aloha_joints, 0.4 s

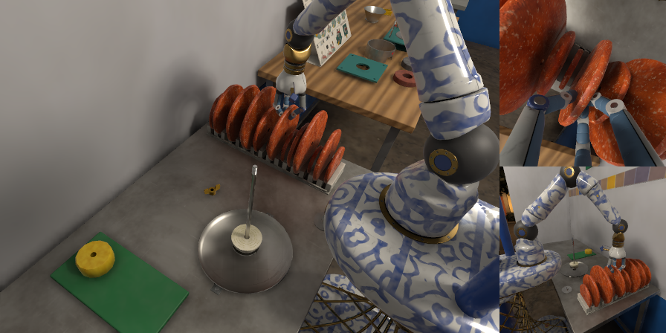R joints 24 39 -5 101 5 40 -31, 479 -222 176, 0 0 -100, 100 -1 0, 5, tips 0 -17 146, 4 4 145, -7 5 144. Torso joints 591. Base. Camera 173 558 767, 33 -62 -71, -85 -53 7
[0.419, 0.676, -0.089, 1.768, 0.083, 0.704, -0.543, 0.03, 0.000, -0.017, 0.146, 0.004, 0.004, 0.145, -0.007, 0.005, 0.144, 0.591, 0.000, 0.000, 0.000]

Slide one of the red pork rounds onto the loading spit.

[0.417, 0.665, -0.091, 1.771, 0.082, 0.711, -0.541, 0.11, 0.000, 0.006, 0.133, -0.019, -0.013, 0.124, 0.016, -0.009, 0.125, 0.591, 0.000, 0.000, 0.000]
